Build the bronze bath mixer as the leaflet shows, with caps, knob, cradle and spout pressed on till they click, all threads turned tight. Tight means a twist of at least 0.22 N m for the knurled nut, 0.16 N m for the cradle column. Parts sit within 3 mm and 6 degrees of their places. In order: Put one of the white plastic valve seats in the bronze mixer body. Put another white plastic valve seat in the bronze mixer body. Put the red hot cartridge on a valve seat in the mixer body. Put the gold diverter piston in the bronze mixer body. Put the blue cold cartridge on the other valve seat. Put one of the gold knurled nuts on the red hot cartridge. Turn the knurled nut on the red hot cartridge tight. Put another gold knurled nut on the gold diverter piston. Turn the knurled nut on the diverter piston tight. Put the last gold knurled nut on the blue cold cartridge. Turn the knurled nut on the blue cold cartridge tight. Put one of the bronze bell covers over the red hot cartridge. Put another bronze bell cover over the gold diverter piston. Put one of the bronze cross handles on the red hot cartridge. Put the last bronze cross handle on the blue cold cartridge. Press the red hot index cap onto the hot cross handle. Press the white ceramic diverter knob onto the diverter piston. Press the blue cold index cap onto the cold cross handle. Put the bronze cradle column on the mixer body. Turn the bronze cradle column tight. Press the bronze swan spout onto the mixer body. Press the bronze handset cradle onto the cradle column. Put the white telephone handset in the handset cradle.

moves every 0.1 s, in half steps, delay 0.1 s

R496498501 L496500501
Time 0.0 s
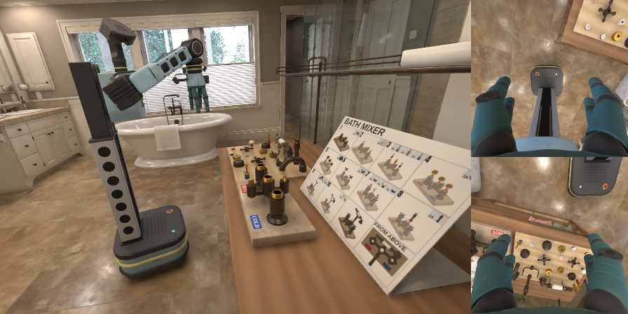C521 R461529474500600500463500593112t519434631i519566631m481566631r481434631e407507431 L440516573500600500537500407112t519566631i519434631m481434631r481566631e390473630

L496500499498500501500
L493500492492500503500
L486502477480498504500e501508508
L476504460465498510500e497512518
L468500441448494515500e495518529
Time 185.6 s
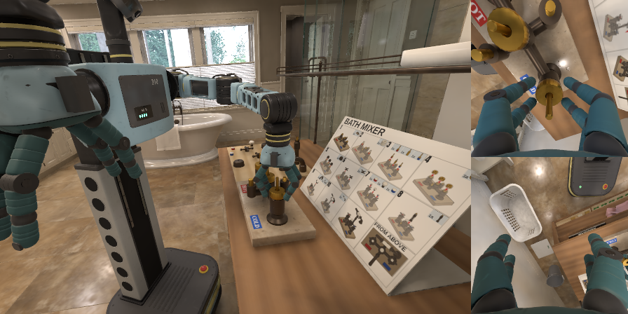C521 R453529304500600500529500596112t519434631i519566631m481566631r481434631e384507304 L523574374500600500592500461039t519528630i519473631m481471631r481527631e494511445

L506452518
L515446537t500501500i500499500m500501500
L529450570t500501500
L540458600t500502500i500498501m500499500r500502501
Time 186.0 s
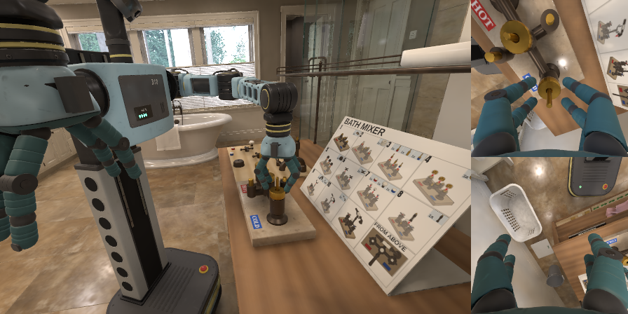C521 R453529304500600500530500596112t519434631i519566631m481566631r481434631e384507304 L525566378500600500592500461038t519527631i519473631m481472631r481527631e498506451

Re502500501 L545472626500498500500r500502500e545482618
L545484640500496500500t500503500i500497500m500497500r500503500e538488628
L537498649500494500500t500502500i500498500e528494634
L528510650501494502500t500503500i500497500m500497500r500503500e516504635
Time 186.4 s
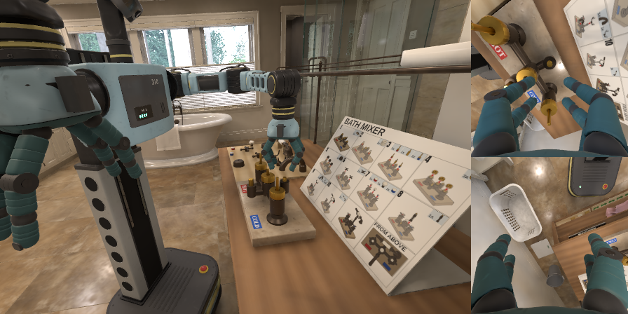C521 R453529304500600500529500596112t519434631i519566631m481566631r481434631e384507304 L533562398501600499593499462043t519529631i519470631m481471631r481529631e505504474

L513526651501494502500i500498500e504508633
L501540649501494502500t500503500i500497500m500497500r500503500e491512632
L488554646502492501500i500498500
L477562641502492501500
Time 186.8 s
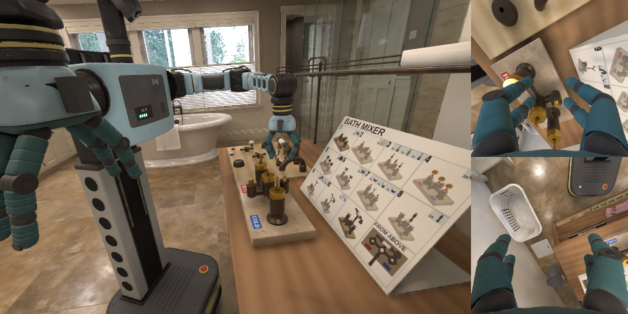C521 R453529304500600500530500596112t519434631i519566631m481566631r481434631e384507304 L535566424501600499594499466048t519532631i519468631m481468631r481532631e504506497

L466568636
L457572629501496502500
L451574619501496502500
L449572604
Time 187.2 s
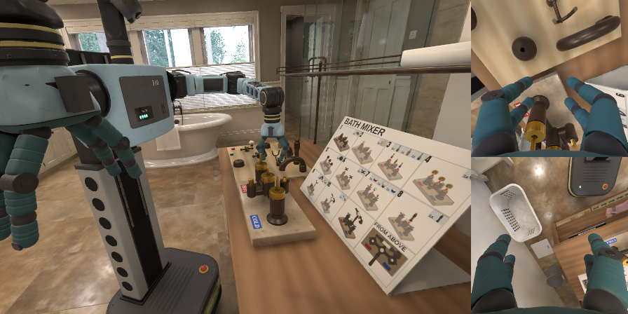C521 R453529304500600500530500596112t519434631i519566631m481566631r481434631e384507304 L530578447501600499595499469049t519533631i519467631m481467631r481533631e496510517

L458558578
L468542551
L482524528
hold
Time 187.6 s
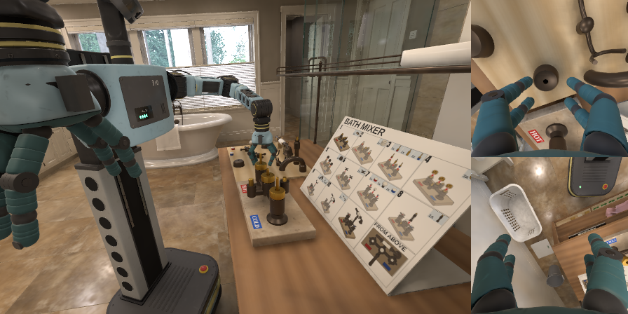C521 R453528304500600500530500596112t519434631i519566631m481566631r481434631e384507304 L523588460500600500595500470050t519533631i519467631m481467631r481533631e490512526

L497502503
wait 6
L498500499
hold
hold
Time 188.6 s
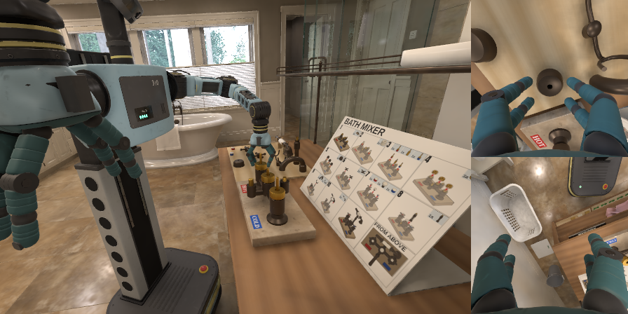C521 R453529304500600500530500596112t519434631i519566631m481566631r481434631e384507304 L522589460500600500595500470050t519533631i519467631m481467631r481533631e490512526

hold
L498508499e503496497
L498518499
L500532500
L500540500
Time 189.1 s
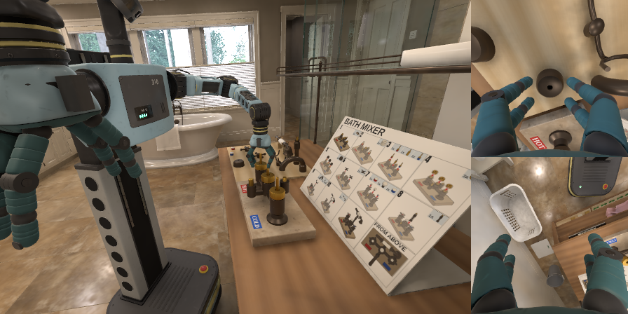C521 R453529304500600500529500596112t519434631i519566631m481566631r481434631e384507304 L522591460500600500595500470050t519533631i519467631m481467631r481533631e491513525

L500538500
L498530499
L498518501
hold
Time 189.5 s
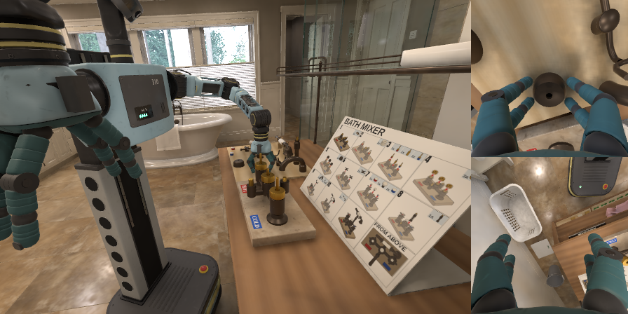C521 R453529304500600500530500596112t519434631i519566631m481566631r481434631e384507304 L522597460499600500595501470050t519533631i519467631m481467631r481533631e491515524

hold
Lt500494500i500505500m500505500r500495500
Lt500490500
Lt500495500i500505500m500505500
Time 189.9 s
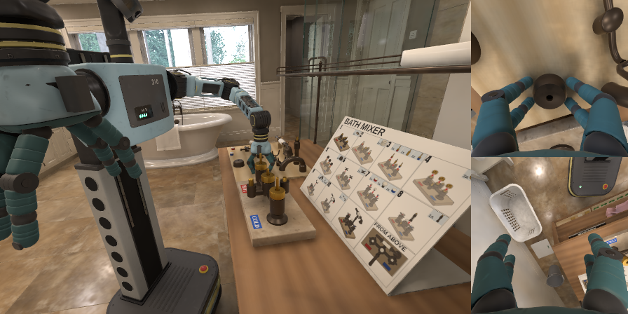C521 R453529304500600500530500596112t519434631i519566631m481566631r481434631e384507304 L522598460500600500595500470043t519529631i519470631m481470631r481530631e491515524

Lt500495500i500505500m500505500r500495500
Lt500501500i500505500m500501500r500495500
Li500500499r500495500
Lt500496499i500505499m500506499r500496499
Lt500490498i500513497m500514497r500489497
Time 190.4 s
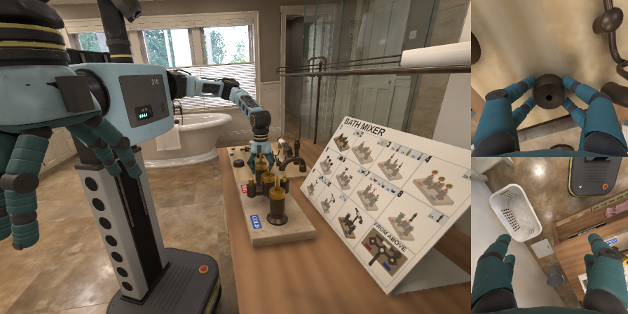C521 R453529304500600500530500596112t519434631i519566631m481566631r481434631e384507304 L522597460500600500595500470039t519527631i519472631m481472631r481526631e491515524

Lt500489497i500516496m500516496r500486496
hold
hold
L500486500t500492498
L500468500
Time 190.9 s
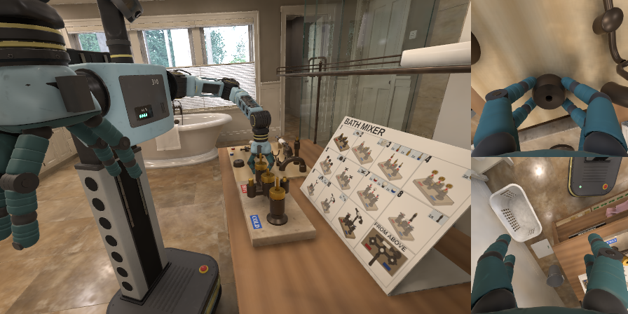C521 R453529304500600500530500596112t519434631i519566631m481566631r481434631e384507304 L522598460500600500595500470035t519525631i519474631m481474631r481525631e491515524

L502438494
L501410488500504500500
L500388471500512500500t500491497i500516495m500516495r500485495
L499376456500518500500t500489497i500518495m500518495r500483495e517460482
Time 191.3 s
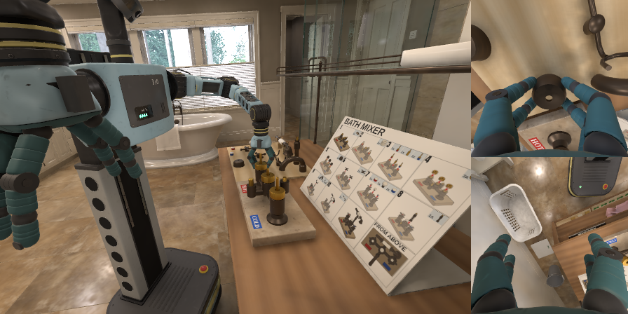C521 R453529304500600500530500596112t519434631i519566631m481566631r481434631e384507304 L523586458500600500595500469035t519525631i519474631m481474631r481525631e491511525

L495378434499522502500t499488497i500520494m500520494r500481494e531456461
L493384419499524502500
L487402403499526502500
L481420393500524500500
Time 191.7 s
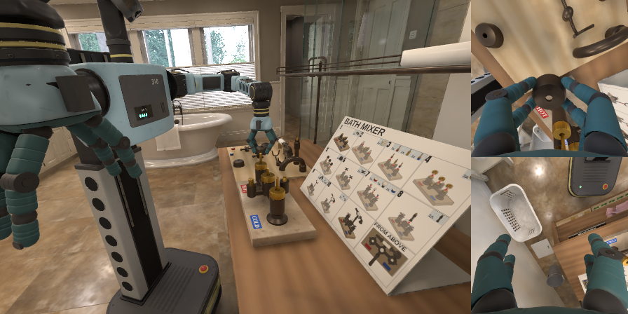C521 R453529304500600500530500596112t519434631i519566631m481566631r481434631e384507304 L522566447500600500590500457034t519525631i519474631m481474631r481525631e497504517

L479450387500522500500
L478472390500516500500
L482492412
L485500440498504501500
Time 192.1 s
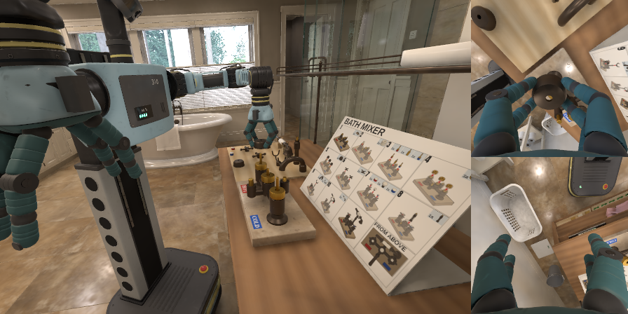C521 R453529304500600500530500596112t519434631i519566631m481566631r481434631e384507304 L519557427499600501584501446034t519525631i519474631m481474631r481525631e503502500

L491504471
hold
hold
L499500502
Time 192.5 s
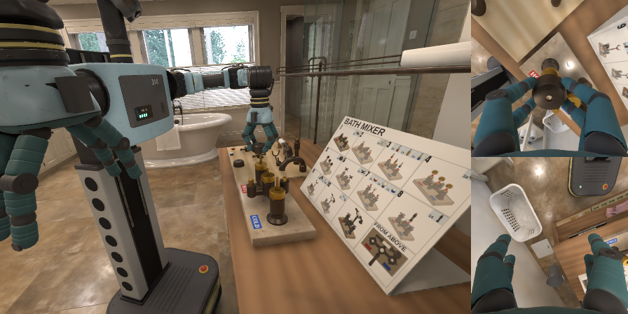C521 R453529304500600500529500596112t519434631i519566631m481566631r481434631e384507304 L518558422499600500584501445034t519525631i519474631m481474631r481525631e504502497

hold
hold
hold
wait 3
L499498504
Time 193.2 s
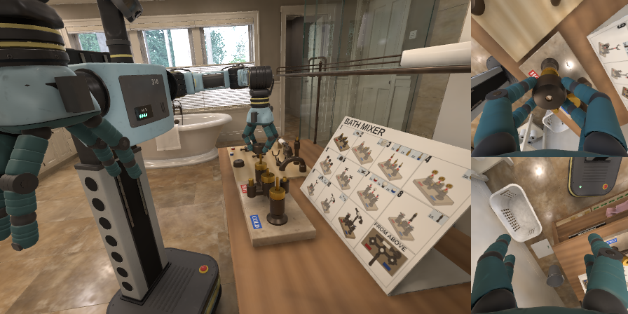C521 R453529304500600500530500596112t519434631i519566631m481566631r481434631e384507304 L518558422499600500584501445034t519525631i519474631m481474631r481525631e504502497

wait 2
L499504504e500496500
L499510504e500500500
L499518504e500502500
L499522504
L499530502
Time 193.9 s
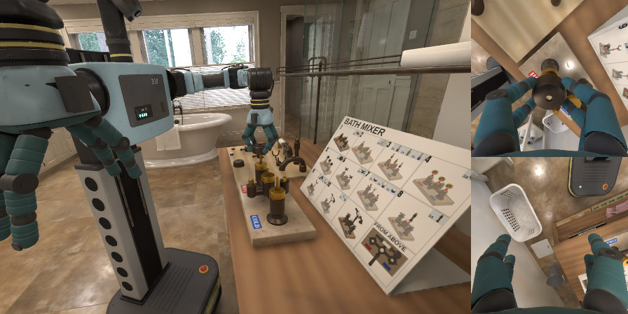C521 R453529304500600500530500596112t519434631i519566631m481566631r481434631e384507304 L518560422499600500584501445034t519525631i519474631m481474631r481525631e504503497

L499540502
L498550501
L499552502
L497550503
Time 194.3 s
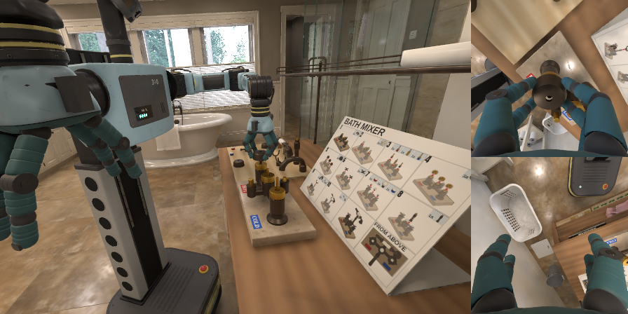C521 R453529304500600500530500596112t519434631i519566631m481566631r481434631e384507304 L518567422499600500584501445034t519525631i519474631m481474631r481525631e504506497

L499546504
L497532503
hold
hold
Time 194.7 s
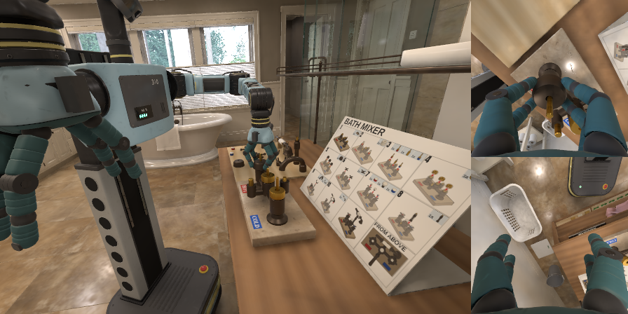C521 R453529304500600500530500596112t519434631i519566631m481566631r481434631e384507304 L518575422499600500584501445034t519525631i519474631m481474631r481525631e504509497

Lt500490498i500517495m500517495r500484496
hold
Lt500493498i500513496m500513496r500488497
Lt500497499i500504499m500504499r500496499
Lt500501500i500499500m500499500r500501500
Lt500503500i500497500m500497500r500503500
Lt500505500i500495500m500495500r500505500
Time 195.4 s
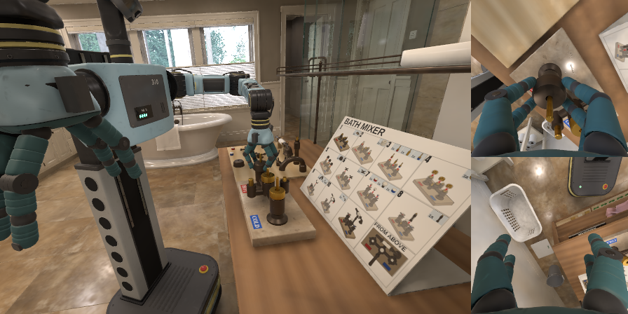C521 R453529304500600500530500596112t519434631i519566631m481566631r481434631e384507304 L518575422499600500584501445038t519526631i519472631m481472631r481527631e504509497

Lt499507500i500493500m500494500r500507500
Li500495500
Li500497500m500497500r500503500
L499496502t500501500m500499500
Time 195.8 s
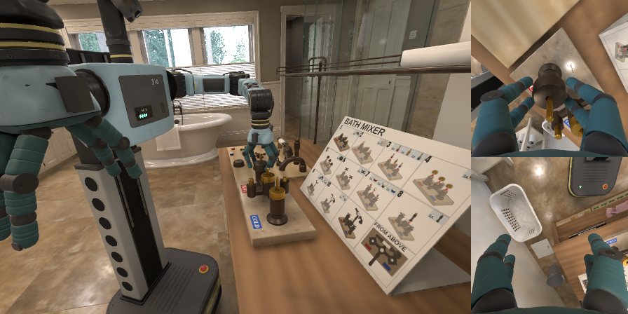C521 R453529304500600500530500596112t519434631i519566631m481566631r481434631e384507304 L518575422499600500584501445050t518533631i519467631m481467631r481533631e504509497

L499482502
L501466504
L503454519
L509452542500498500500
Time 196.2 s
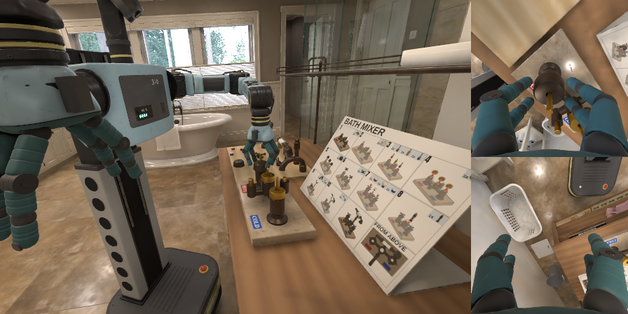C521 R453529304500600500530500596112t519434631i519566631m481566631r481434631e384507304 L518570422499600499584501445050t518533631i519467631m481467631r481533631e504507498

L512462580500488500500e482478568
L508478610500476500500e468486595
L493498635502462501500e452494616
L475518647502454501500e434504623
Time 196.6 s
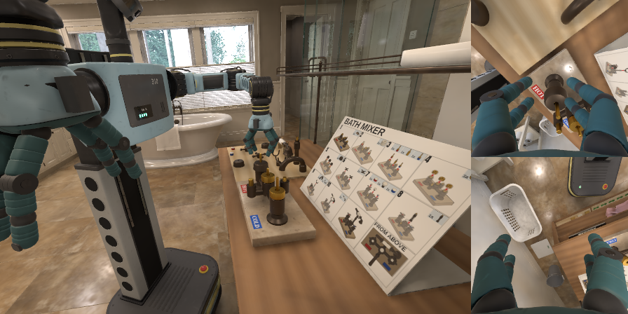C521 R453529304500600500529500596112t519434631i519566631m481566631r481434631e384507304 L520566439499600499590500455050t518533631i519467631m481467631r481533631e499505513

L455538643502446501500
L440556637502442501500
L432570629502440501500
L433576625502444501500
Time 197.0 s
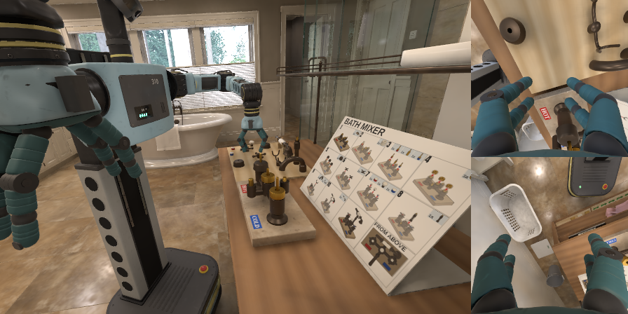C521 R453529304500600500530500596112t519434631i519566631m481566631r481434631e384507304 L511574462500600499599500487050t518533631i519467631m481467631r481533631e483507533

L435576619502452501500
L437570611502462501500
L448554587502476501500
L461536560
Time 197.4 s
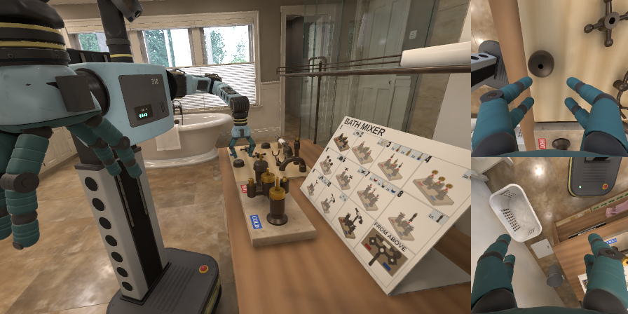C521 R453528304500600500530500596112t519434631i519566631m481566631r481434631e384507304 L501586482500600499599500512050t518533631i519467631m481467631r481533631e465508546

L478520529
hold
L497502503
hold
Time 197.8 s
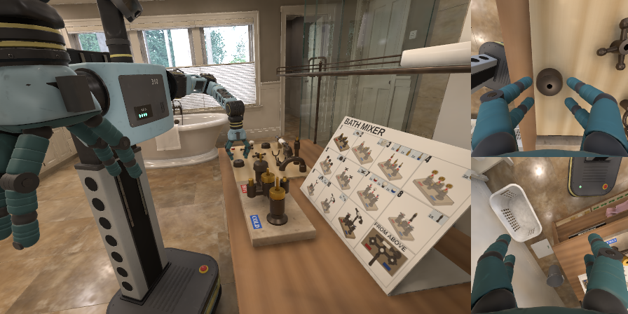C521 R453529304500600500530500596112t519434631i519566631m481566631r481434631e384506304 L498589485500600500599500513050t518533631i519467631m481467631r481533631e461507547

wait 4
L498500499
L499500498
hold
hold
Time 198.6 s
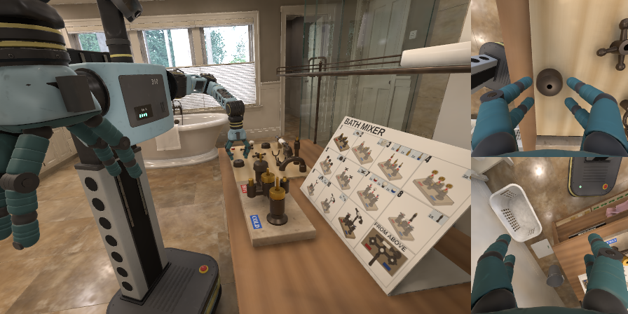C521 R453529304500600500530500596112t519434631i519566631m481566631r481434631e384506304 L498589485500600500599500513050t518533631i519467631m481467631r481533631e462508547

hold
L499508502
L499518502
L500532500
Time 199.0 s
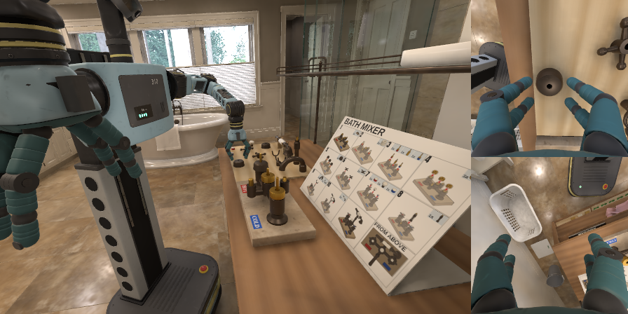C521 R453529304500600500530500596112t519434631i519566631m481566631r481434631e384506304 L498590485500600500599500513050t518533631i519467631m481467631r481533631e462508547

L498540499
L500538500
L498530501
L498518501
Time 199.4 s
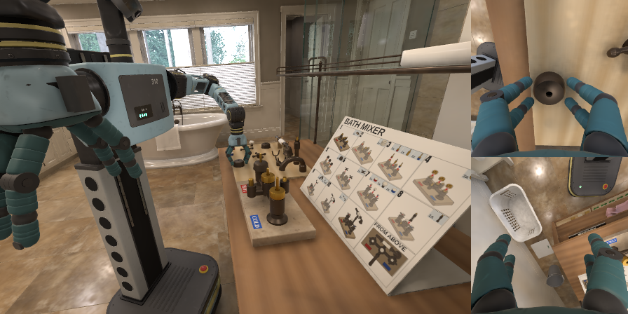C521 R453529304500600500530500596112t519434631i519566631m481566631r481434631e384506304 L498596485500600500599500513050t518533631i519467631m481467631r481533631e465509546

hold
hold
Lt500494500i500506500m500506500r500494500
Lt500499500i500503500m500503500r500497500
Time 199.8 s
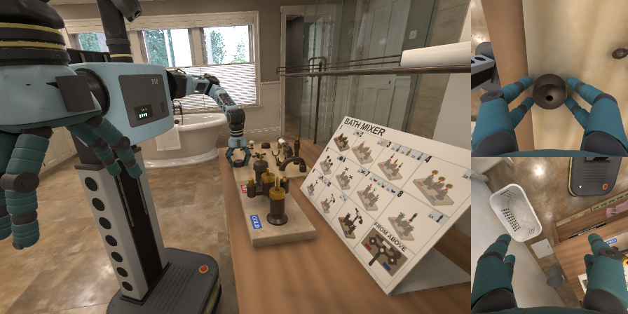C521 R453529304500600500530500596112t519434631i519566631m481566631r481434631e384506304 L498598485500600500599500513049t518532631i519467631m481467631r481533631e465509545

Lt500494500i500509499m500510499r500491499
Lt500495500i500505500m500505500r500495500
Lt500495500m500505500
Lt500499500i500501500m500502500r500498500
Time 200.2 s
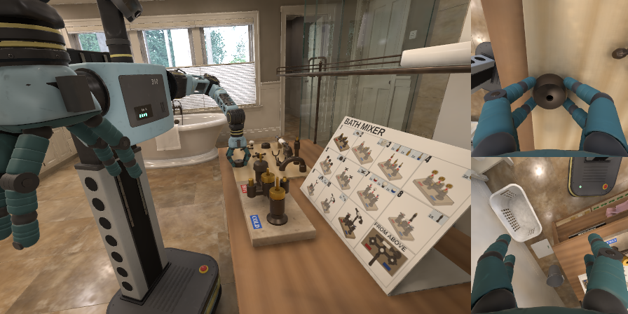C521 R453529304500600500530500596112t519434631i519566631m481566631r481434631e384506304 L498598485500600500599500513039t518527631i519472631m481473631r481527631e465509546

Lt500495499i500510498m500510498r500491498
Lt500490497i500518495m500518495r500483495
Lt500487496i500521494m500521493r500480494
Li500519494
Lm500519494
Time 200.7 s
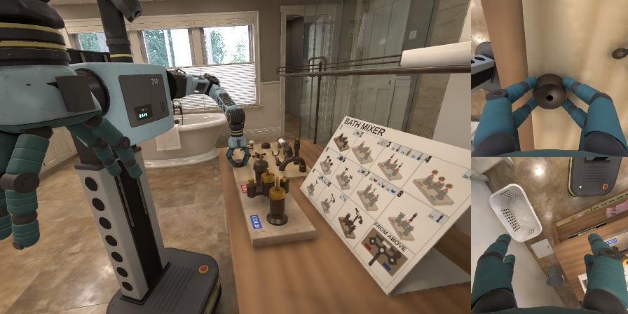C521 R453529304500600500530500596112t519434631i519566631m481566631r481434631e384506304 L498598485500600500599500513035t519526630i519475631m481475631r481526631e465509545

Lt500489497
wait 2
L500484500
L501468496
L505446472
L509432442
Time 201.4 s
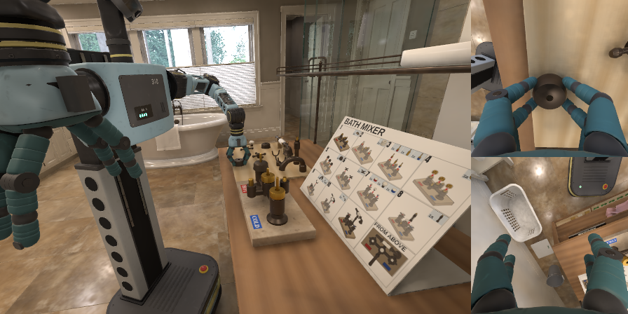C521 R453529304500600500530500596112t519434631i519566631m481566631r481434631e384506304 L498594485500600500599500513035t519526630i519475631m481475631r481525631e464509546

L518422412
L522418394500502500500e591496446
L523418384500504500500
L521418382500506500500
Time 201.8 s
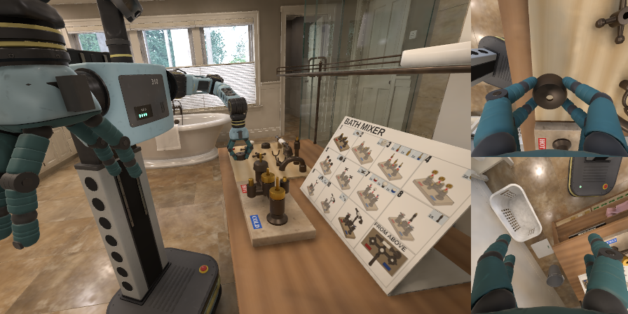C521 R453529304500600500530500596112t519434631i519566631m481566631r481434631e384507304 L502581470500600500599500513035t519526630i519475631m481475631r481525631e478508538

L522420380498506499500
L521422377498506501500
L525424376498506501500
Re502500501 L527428375498506501500e570472386
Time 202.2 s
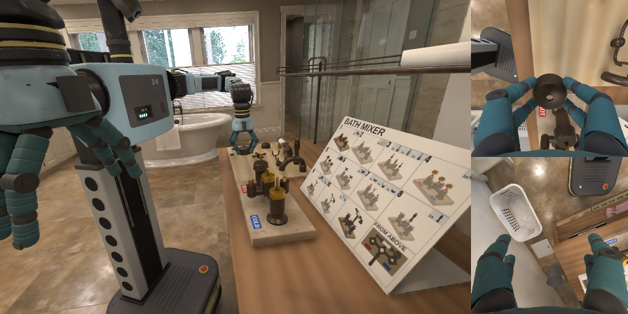C521 R453529304500600500530500596112t519434631i519566631m481566631r481434631e384507304 L506568448500600500600500509035t519526630i519475631m481475631r481525631e494505521

L534440373498506499500e559470379
L537454369498506499500
L540474366498506499500
L542492366
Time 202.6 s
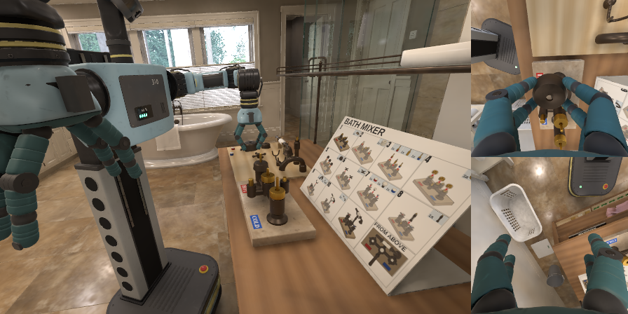C521 R453529304500600500530500596112t519434631i519566631m481566631r481434631e384507304 L512558426499600501600501505035t519526630i519475631m481475631r481525631e504501499

L541514372498504499500
L535526383
L526528412497502497500
L518524441
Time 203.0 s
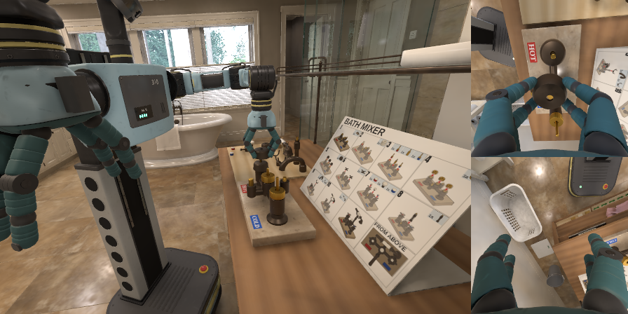C521 R453529304500600500530500596112t519434631i519566631m481566631r481434631e384507304 L518559403498600501600502503035t519526630i519475631m481475631r481525631e505503477

L512514472
hold
L501502502
hold
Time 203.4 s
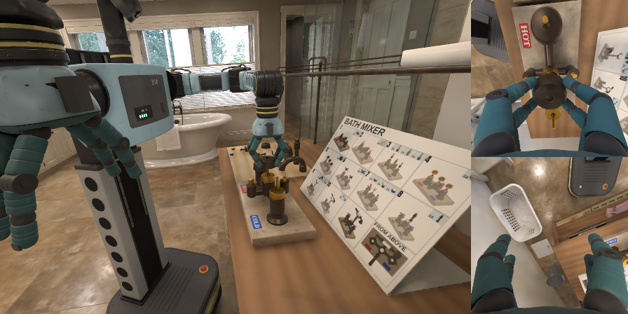C521 R453529304500600500530500596112t519434631i519566631m481566631r481434631e384507304 L520562398499600500600501503035t519526630i519475631m481475631r481525631e505504473

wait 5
L499498504
Li501519494m501519494r501481494
L499498504i501519494m501519494r501481494
Li501519494m501519494r501481494
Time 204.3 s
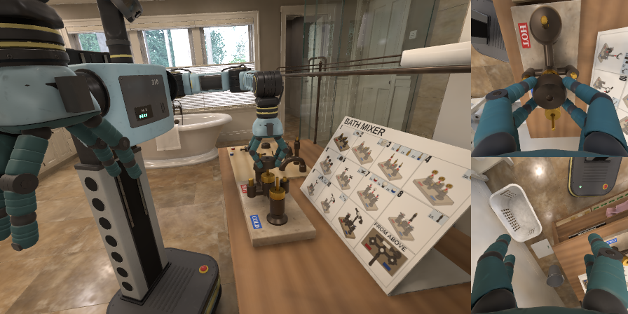C521 R453529304500600500530500596112t519434631i519566631m481566631r481434631e384507304 L520562398499600499600501503035t519526630i519475631m481475631r481525631e505504473

Li501519494m501519494r501481494
Li501519494m501519494r501481494
L499500504i501519494m501519494r501481494
L499504504i501519494m502519494r502481494
L499510502i502519494m502519494r502481494
L499518502t499490498i502519494m502519494r502481494
L498524501i502519494m502519494r502481494e501502498
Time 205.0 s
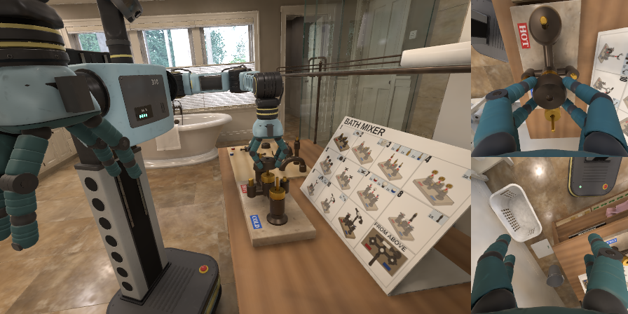C521 R453529304500600500530500596112t519434631i519566631m481566631r481434631e384507304 L521564398499600499600501503035t519526630i519475631m481475631r481525631e505505473

L497534503i502519494m502519494r502481494e499510496
L498542501i502519494m502519494r502481494e499516498
L499548504t499489497i502518494m502519494r502481494e499522498
L499548502i502518494m502519494r502481494
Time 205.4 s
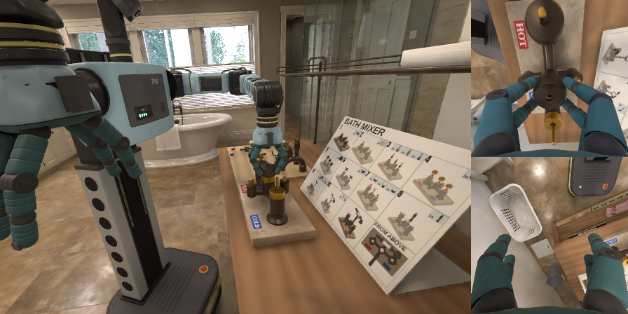C521 R453529304500600500529500596112t519434631i519566631m481566631r481434631e384507304 L520571398499600500600501503035t519526631i519475631m481475631r481525631e505508473

L499532502i502518494m502519494r502481494
Li502518494m502519494r502481494
Li502518494m502519493r502481494
Li502518494m502519493r502482494
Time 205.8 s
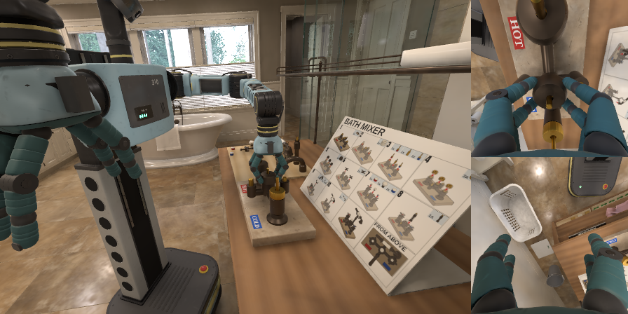C521 R453529304500600500530500596112t519434631i519566631m481566631r481434631e384507304 L521575398499600500600501503035t518526630i519475631m481475631r481525631e505509473

Li502518494m502519494r502481494
Lt500492498i501514496m501514496r501486496
Lt500497500i500505499m500505499r500495499
Lt500501500i500499500m500499500r500501500
Lt500503500i500497500m500497500r500503500
Lt500505500i500495500m500495500r500505500
Lt500506500i500494500m500493500r500506500
Lt500504500i500494500
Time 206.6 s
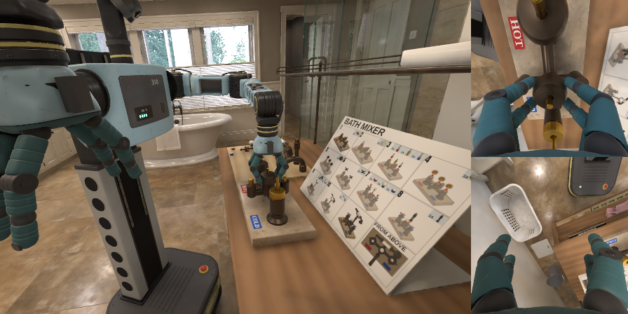C521 R453529304500600500530500596112t519434631i519566631m481566631r481434631e384507304 L521575398499600500600501503043t519531631i519471631m481471631r481529631e505509473

Li500497500
L497496503r500501500
L499484502
L499468504
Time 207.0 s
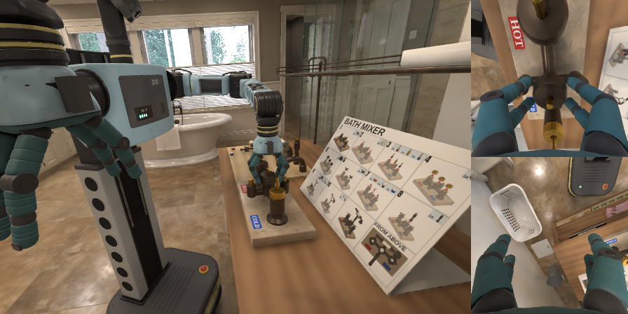C521 R453529304500600500530500596112t519434631i519566631m481566631r481434631e384507304 L520575398499600500600501503050t519533631i519467631m481467631r481533631e505509473

L498452514
L496446532
L491456572500494500500
L487474610500484500500
